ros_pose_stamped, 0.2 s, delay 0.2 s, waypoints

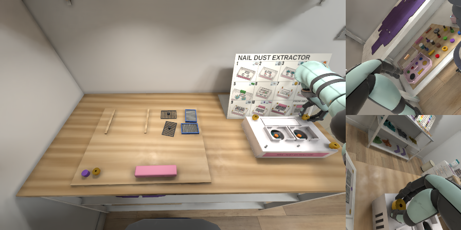R 544 -586 880, 0 0 -100, -71 -70 0, 17, tips 13 23 104, 20 52 105, 6 53 106. L 70 331 470, 0 0 -100, -100 0 0, 81, tips 13 10 103, 18 -89 104, 3 -89 105. Base. Head 0 38. Camera 174 -1 1312, 66 0 -75, 0 -100 0
right_pose: {position: {x: 0.5442, y: -0.5856, z: 0.8802}, orientation: {x: -0.922, y: 0.386, z: 0.002, w: 0.001}}
right_gripper: {position: 0.0166}
right_thumb: {thumb_x: 0.0132, thumb_y: 0.0235, thumb_z: 0.1043}
right_index: {index_x: 0.0202, index_y: 0.0520, index_z: 0.1054}
right_middle: {middle_x: 0.0055, middle_y: 0.0535, middle_z: 0.1055}
left_pose: {position: {x: 0.0700, y: 0.3308, z: 0.4695}, orientation: {x: -0.707, y: 0.707, z: 0.002, w: 0.000}}
left_gripper: {position: 0.0806}
left_thumb: {thumb_x: 0.0127, thumb_y: 0.0103, thumb_z: 0.1033}
left_index: {index_x: 0.0178, index_y: -0.0890, index_z: 0.1043}
left_middle: {middle_x: 0.0034, middle_y: -0.0895, middle_z: 0.1053}
base: {forward: 0.0000, left: 0.0000, turn_left: 0.000}
head: {pan: 0.000, tilt: 0.662}

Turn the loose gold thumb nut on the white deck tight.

right_pose: {position: {x: 0.5446, y: -0.5852, z: 0.8803}, orientation: {x: -0.933, y: 0.360, z: 0.002, w: 0.000}}
right_gripper: {position: 0.0181}
right_thumb: {thumb_x: 0.0133, thumb_y: 0.0224, thumb_z: 0.1042}
right_index: {index_x: 0.0203, index_y: 0.0533, index_z: 0.1053}
right_middle: {middle_x: 0.0056, middle_y: 0.0547, middle_z: 0.1056}
left_pose: {position: {x: 0.0700, y: 0.3318, z: 0.4688}, orientation: {x: -0.707, y: 0.707, z: 0.000, w: -0.001}}
base: {forward: 0.0001, left: -0.0005, turn_left: -0.001}
head: {pan: -0.012, tilt: 0.660}
